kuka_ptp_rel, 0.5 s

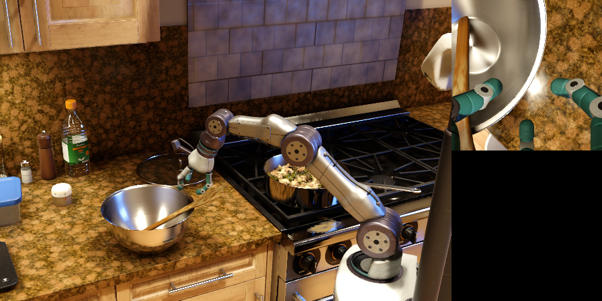R joints 5 42 51 63 115, 602 -42 152, 41 -3 -91, -45 -87 -17, 50, tips 0 -32 123, 27 16 123, -27 16 123. Torso joints 597. Camera 57 1239 869, 30 -87 -40, -94 -33 2

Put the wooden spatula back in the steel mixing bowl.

PTP_REL {A1 0.50, A2 -12.20, A3 16.36, A4 -9.27, A5 -17.21}
GRIP(50.6)
